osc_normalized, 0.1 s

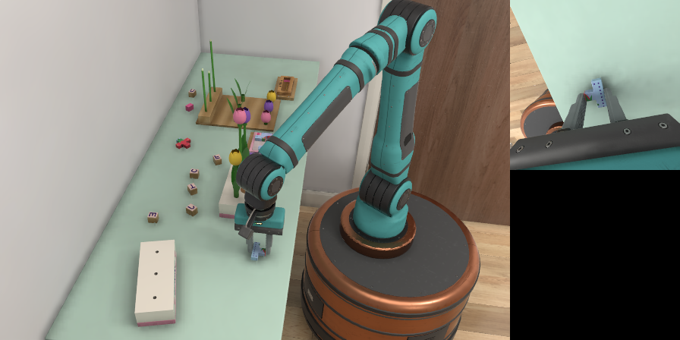R 248 570 24, 0 0 -100, 95 31 0, 33. Base. Camera -112 1329 949, 34 -70 -63, -90 -45 0

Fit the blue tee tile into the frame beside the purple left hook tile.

[-0.008, -0.037, 0.118, 0.000, 0.000, 0.000, 0.47, 0.000, 0.000, 0.000]
